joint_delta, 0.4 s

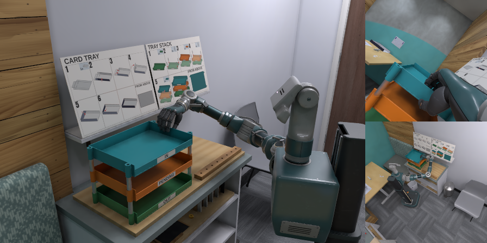R joints 65 65 -38 74 143 -83 -62, 535 -286 1034, 14 63 -76, 19 74 65, 28, tips 16 25 124, 21 68 125, 4 68 125, -12 69 122, -27 70 109. Torso joints 540. Base. Camera 171 909 1566, 23 -90 -36, -97 -25 0

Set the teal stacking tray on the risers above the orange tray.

R571488493480487474552501t500500500i500501500m500500500r500500500l500499500 B500500500
